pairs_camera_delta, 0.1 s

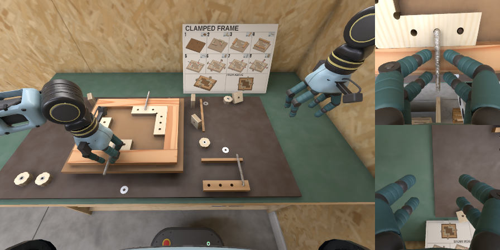R 342 -48 458, 0 61 79, -100 0 0, 57, tips 19 -36 131, 19 36 131, -19 36 131, -19 -36 131. L -243 91 477, -1 62 79, 100 4 -2, 15, tips 19 15 131, 19 -15 131, -19 -15 131, -19 16 131. Base. Head 0 52. Camera 528, 0 -61 -79

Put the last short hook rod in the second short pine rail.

R: position x=+0 y=+0 z=+0 rotation rx=+0.0 ry=-0.1 rz=+0.0 grip=+1 thumb thumb_x=+0 thumb_y=+0 thumb_z=+0 index index_x=+0 index_y=+0 index_z=+0 middle middle_x=+0 middle_y=+0 middle_z=+0 | L: grip=+3 thumb thumb_x=+0 thumb_y=+1 thumb_z=+0 index index_x=+0 index_y=-2 index_z=+0 middle middle_x=+0 middle_y=-2 middle_z=+0 ring ring_x=+0 ring_y=+0 ring_z=+0 | base forward=+0 left=+0 turn_left=+0.0 | head pan=+0.1 tilt=+0.0
